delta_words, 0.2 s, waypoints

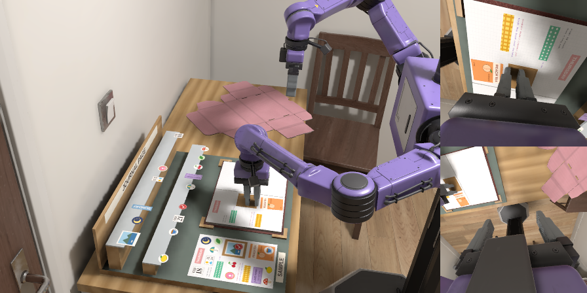R 234 633 1315, 0 100 0, 18 0 98, 94. L 110 878 1054, 7 100 -2, -98 7 17, 16. Base. Camera 919, 1 55 84, 100 -2 0

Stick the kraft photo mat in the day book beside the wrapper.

R left 1 away 1 L down 1 tipaway 0 open 1
